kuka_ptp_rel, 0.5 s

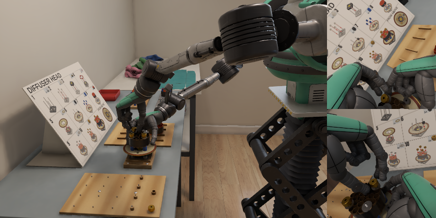R joints 42 25 -67 84 32 -16 84, 527 96 878, 1 86 -51, 100 -1 1, 44, tips 18 7 125, 16 87 126, 6 44 72, -10 41 64, -21 39 58. L joints 98 41 -114 98 64 -39 44, 546 96 932, 0 1 -100, -88 47 1, 21, tips 15 -29 124, 24 -65 126, 7 -64 126, -10 -40 66, -21 -39 60. Torso joints 314. Base. Camera 372 929 1296, 9 -94 -34, -100 -8 -2

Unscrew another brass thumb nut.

R: PTP_REL {A1 0.11, A2 0.15, A3 0.28, A4 0.65, A5 -0.11, A6 -0.59, A7 0.12}
R: GRIP(43.9)
L: PTP_REL {A1 -11.47, A2 -0.29, A3 16.33, A4 -13.94, A5 38.59, A6 -7.71, A7 -72.67}
L: GRIP(20.6)
SET_torso({t1 -3.2})
